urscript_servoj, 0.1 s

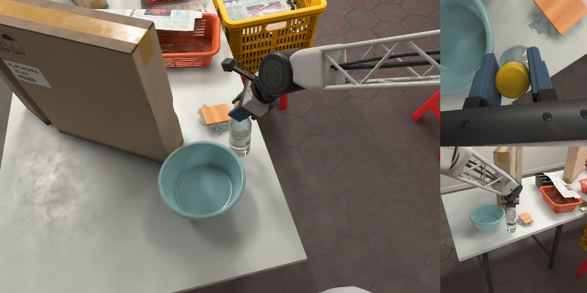R joints 8 21 30 73 29 26 135, 1073 -102 946, 55 14 -83, 25 -97 0, 31. Camera 831 368 1597, 30 -45 -84, -87 -49 -4
servoj([0.1337, 0.3700, 0.5211, 1.2778, 0.4985, 0.4581, 2.3630])
rq_move(171)

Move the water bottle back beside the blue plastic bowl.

servoj([0.1402, 0.3731, 0.5160, 1.2716, 0.4987, 0.4693, 2.3599])
rq_move(252)
